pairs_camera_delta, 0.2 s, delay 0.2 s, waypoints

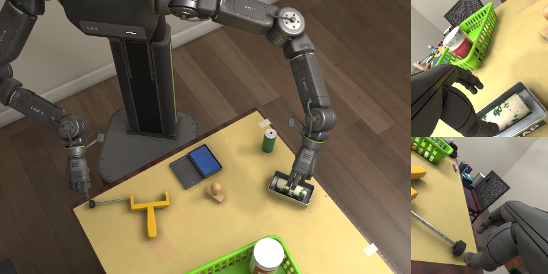R -362 166 1417, 9 78 63, 11 62 -78, 21, tips 12 16 104, 12 62 105, 6 36 62, -8 34 56, -18 33 50. L 273 119 1408, -4 58 81, 38 -74 55, 56, tips 12 -6 104, 20 -73 105, 5 -74 105, -8 -34 55, -18 -33 50. Base. Camera 2107, 1 -53 -85

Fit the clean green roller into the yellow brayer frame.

R: position x=-1 y=+0 z=+0 grip=+1 thumb thumb_x=+0 thumb_y=-1 thumb_z=+0 index index_x=+0 index_y=-1 index_z=+0 middle middle_x=+0 middle_y=+0 middle_z=+0 ring ring_x=+0 ring_y=+0 ring_z=+0 little little_x=+0 little_y=+0 little_z=+0 | L: position x=+2 y=-63 z=+11 rotation rx=-2.7 ry=-21.7 rz=-0.7 grip=+3 thumb thumb_x=+0 thumb_y=+2 thumb_z=+0 index index_x=+0 index_y=-1 index_z=+0 middle middle_x=+0 middle_y=-1 middle_z=+0 ring ring_x=+0 ring_y=+0 ring_z=+0 little little_x=+0 little_y=+0 little_z=+0 | base forward=+0 left=+0 turn_left=+0.0
